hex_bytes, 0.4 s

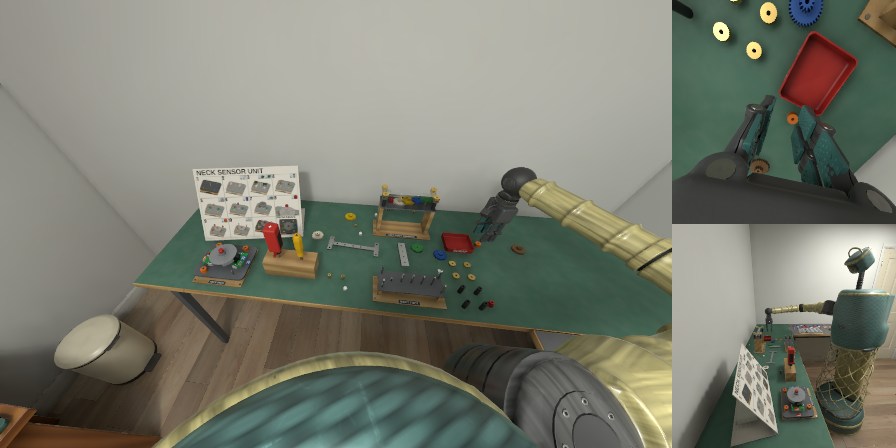R 564 624 589, -1 100 -2, -8 2 100, 33. Base. Head -24 44. Camera 727, 0 70 72, 100 1 0

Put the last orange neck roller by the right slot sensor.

60F90A9817F6810A0CB4D800800800800800
